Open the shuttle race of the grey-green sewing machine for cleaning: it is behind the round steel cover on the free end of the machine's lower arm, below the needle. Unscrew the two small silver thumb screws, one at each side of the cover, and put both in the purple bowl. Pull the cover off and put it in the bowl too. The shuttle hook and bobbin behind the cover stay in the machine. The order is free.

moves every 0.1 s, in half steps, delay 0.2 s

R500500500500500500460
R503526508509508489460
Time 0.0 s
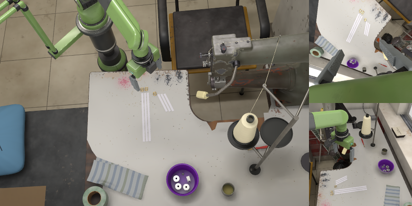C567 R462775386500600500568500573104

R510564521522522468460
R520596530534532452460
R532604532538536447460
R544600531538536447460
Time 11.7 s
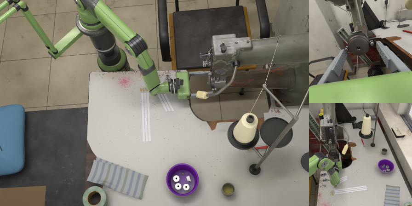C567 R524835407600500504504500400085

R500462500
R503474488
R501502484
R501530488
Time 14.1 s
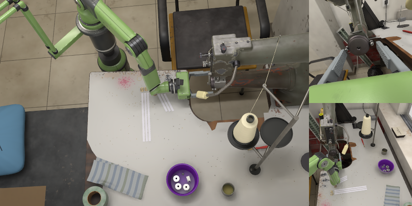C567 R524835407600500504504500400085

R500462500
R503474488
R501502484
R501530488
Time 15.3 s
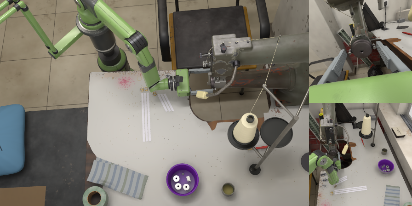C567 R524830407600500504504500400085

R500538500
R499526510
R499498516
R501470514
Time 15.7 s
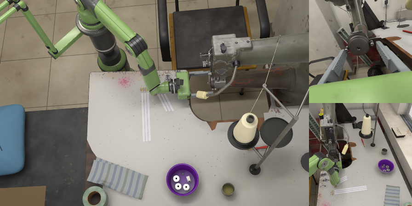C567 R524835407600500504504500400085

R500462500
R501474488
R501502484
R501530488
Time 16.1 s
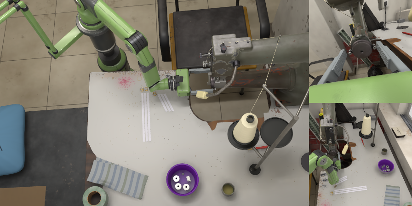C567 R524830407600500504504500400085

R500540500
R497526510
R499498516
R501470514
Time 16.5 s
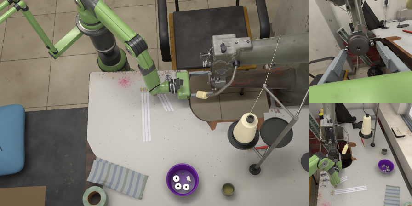C567 R524835407600500504504500400085

R502460500
R501472488
R501502484
R501532488
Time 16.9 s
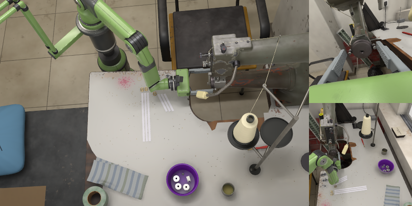C567 R524830407600500504504500400085

R500538500
R499524510
R499498516
R499472514
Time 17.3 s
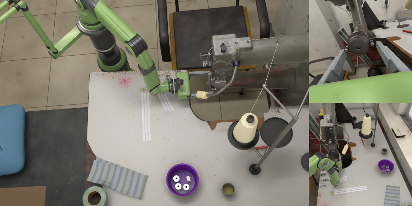C567 R524835407600500504504500400085

R502462506
R502474506
hold
hold
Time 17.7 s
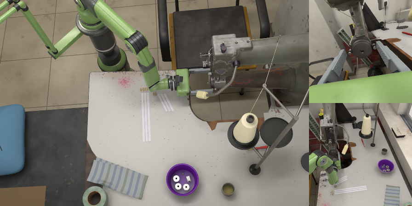C567 R523830408600500503503500400086

hold
hold
hold
R500500494
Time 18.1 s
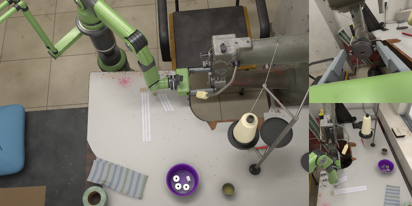C567 R523830408600500503503500400086

R501504484
R501522484
R500538494
R498534506
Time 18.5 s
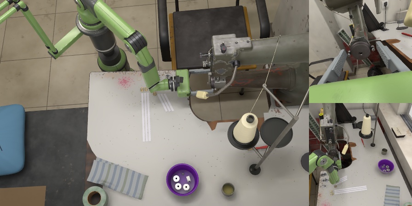C567 R524831406600500505505500400086

R497514514
R499482516
R501462508
R502466500
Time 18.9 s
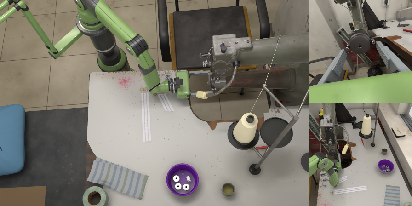C567 R523834408600500504504500400086

R502486496
R500518494
R500538496
R500534504
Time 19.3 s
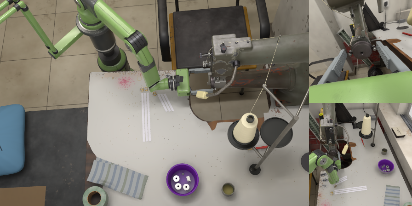C567 R524831407600500504504500400085

R499512510
R499480510
R502462504
R502466498
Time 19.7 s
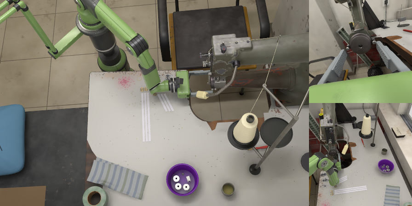C567 R523834408600500503503500400086

R503484492
R497498492
R492502495
R482508501
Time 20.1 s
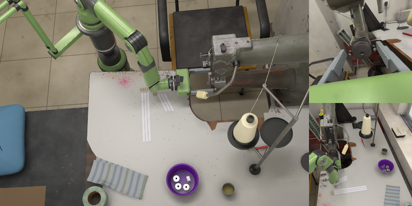C567 R524830407600500504504500400085

R474510500
R478508498
hold
hold
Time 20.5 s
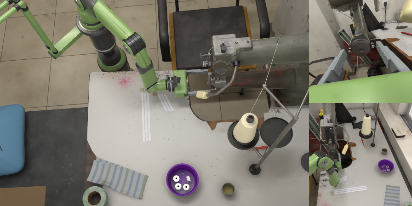C567 R520831407600500504504500400085

hold
R503502512458500499460
R506504525414500496460
R510504533384500495460
R510504533380500495500
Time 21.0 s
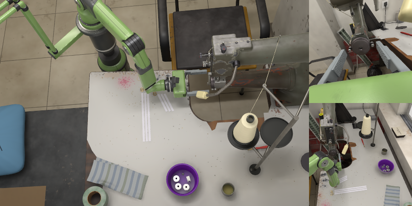C567 R520831408600500504504484401085

R508502533382500495500
R508502531382500495500
R506502527382500495500
R506502521388500496460
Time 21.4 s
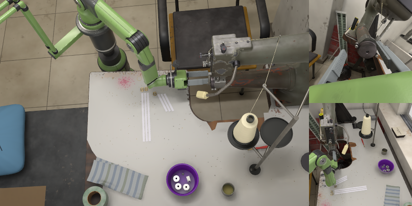C567 R521832414600500504502419441080

R511502511424500498460
R518502503466500499468
R520500501
R518500501
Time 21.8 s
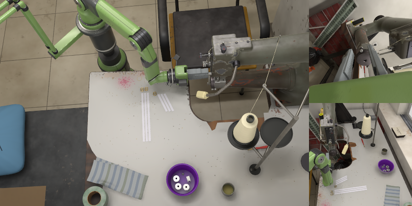C567 R523833418600500504500400499025

hold
hold
hold
R500500500500500500485
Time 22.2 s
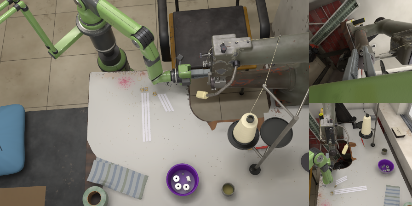C567 R526832418600500504500400500015

hold
hold
hold
hold
hold
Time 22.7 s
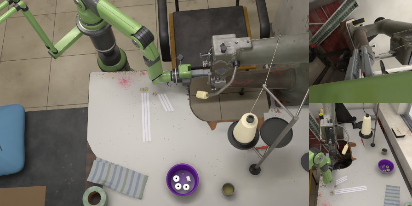C567 R526832418600500504500400500008

R498502502
R488502501
R474500494502500500500
R453496460512506505500
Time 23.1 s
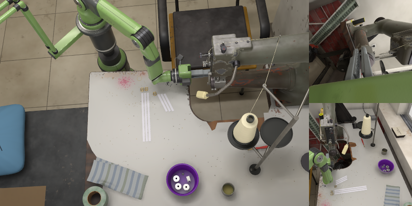C567 R526832418600500504500400500007

R440490421523514508500
R439490403541512513500
R447492402557506516500
R457494407563502519500
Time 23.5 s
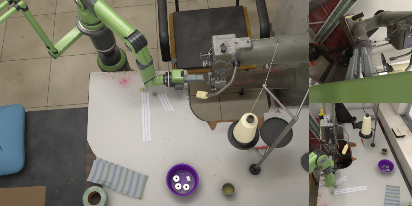C567 R515831406600505498504401485007

R463496405561504521500
R465498405558510524500
R465500401556514526500
R467500401554518526500
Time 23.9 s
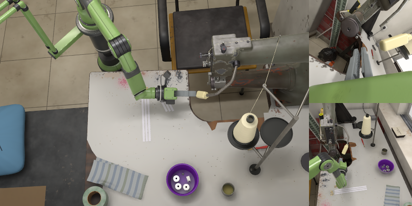C567 R508831388598518500516416448007

R469502399552524528500
R471500400548530528500
R470502397546536528500
R472504396544542525500
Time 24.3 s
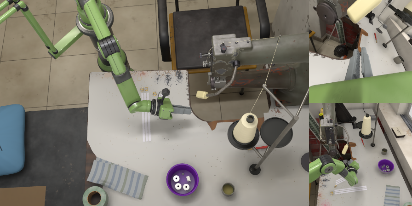C567 R501831369593537496519442421007

R472502392542548523500
R472502392539554519500
R472504392535558515500
R474506390533562509500
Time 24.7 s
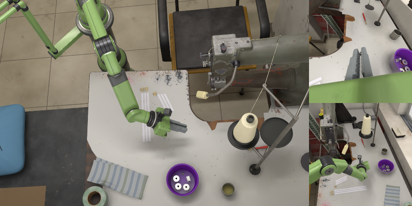C567 R496831348583553482500468405007

R476506388530566502500
R478508388524570496500
R482510388519572489500
R488512393513570483500
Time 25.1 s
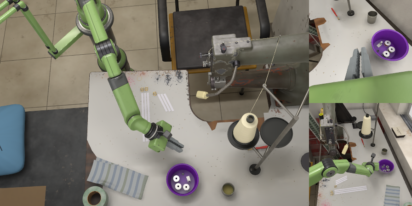C567 R491832327569561461461486409007

R489514399508566477500
R495512429503546480500
R499508466
hold
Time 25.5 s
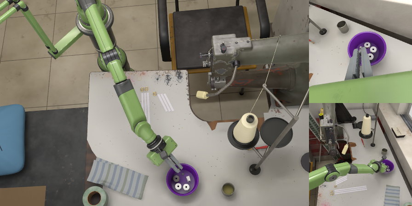C567 R488834308556557439427499432007

hold
hold
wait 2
R500502502
R500502502
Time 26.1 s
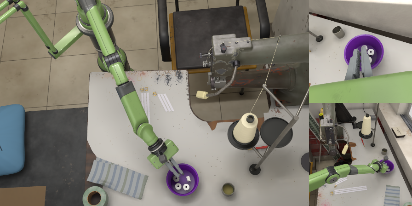C567 R489834307555556438425500434007

hold
hold
R502524498504508500500
R502546494508516499500
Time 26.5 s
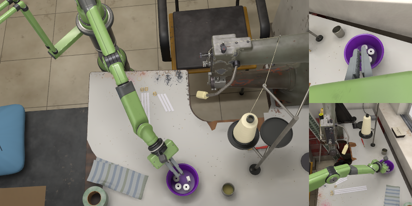C567 R489835307555556438425500434007

R504556494508518499500
R500542494504514498500
R498526498502508500500
hold
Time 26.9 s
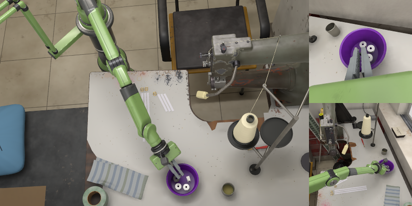C567 R489843307549559436419503441007

R500502500
hold
hold
hold
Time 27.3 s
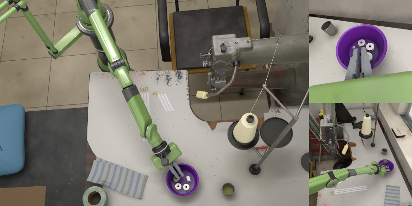C567 R489845307548559435418503442007

hold
hold
R500498498
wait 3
R500498500500500500510
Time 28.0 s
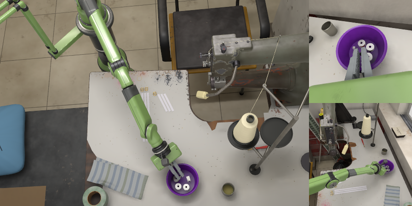C567 R489844306548559435419503442007

R500498500500500500508
hold
hold
R500496500
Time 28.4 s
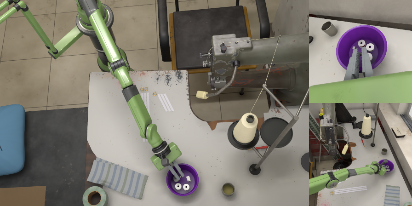C567 R489844306548559435419503442015

R500484500
R500468500
R500454500
R501450514508498497500
